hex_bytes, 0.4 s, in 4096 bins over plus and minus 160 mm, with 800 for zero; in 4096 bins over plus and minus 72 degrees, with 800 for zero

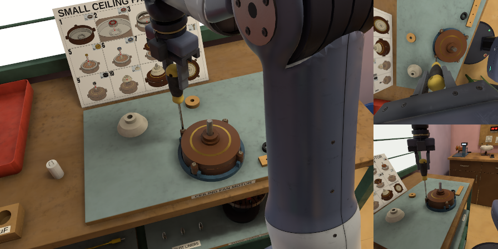R -57 438 542, 0 100 1, 68 0 -74, 33. Base. Camera 674, -6 73 68, 100 8 0

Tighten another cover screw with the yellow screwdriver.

7F481C8017F47F9DA0C83800800800
